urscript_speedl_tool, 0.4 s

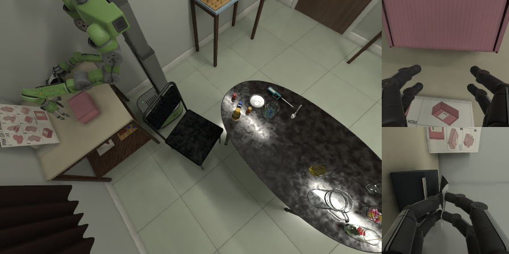R -1300 977 894, -84 14 -53, -12 -99 -7, 0, tips 18 -5 146, 18 6 146, -18 0 143, -18 -11 148. L -1102 963 519, -12 99 2, 62 9 -78, 86, tips 19 51 147, 18 -51 147, -18 -50 147, -18 50 147. Base. Camera 1092, -12 93 34, 99 13 0

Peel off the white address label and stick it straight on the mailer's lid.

speedl(in_tool([0.001, 0.136, -0.021, 0.00, 0.00, 0.00]), a=5) # right
rq_move(254) # right
set_thumb([0.000, 0.000, 0.000]) # right
set_index([0.000, 0.000, 0.000]) # right
set_middle([0.000, 0.007, 0.005]) # right
set_ring([0.000, 0.008, -0.007]) # right
speedl(in_tool([0.001, 0.001, -0.001, 0.00, 0.00, 0.00]), a=5) # left
rq_move(82) # left
set_thumb([0.000, 0.000, 0.000]) # left
set_index([0.000, 0.000, 0.000]) # left
set_middle([0.000, 0.000, 0.000]) # left
set_ring([0.000, 0.000, 0.000]) # left
set_base([0.000, 0.000, 0.000])
